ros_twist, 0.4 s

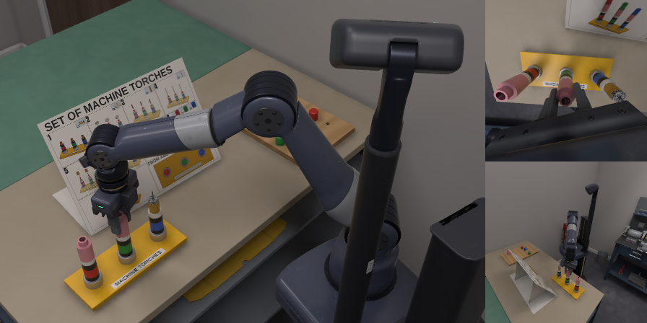R 388 427 141, 1 1 -100, 57 -82 0, 31. Base. Camera -514 693 1147, 62 -40 -67, -54 -84 0

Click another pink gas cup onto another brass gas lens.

twist: {linear: {x: -0.002, y: -0.001, z: -0.012}, angular: {x: 0.00, y: 0.00, z: 0.01}}
gripper: {position: 0.000}
cmd_vel: {linear: {x: 0.000, y: 0.000}, angular: {z: 0.000}}
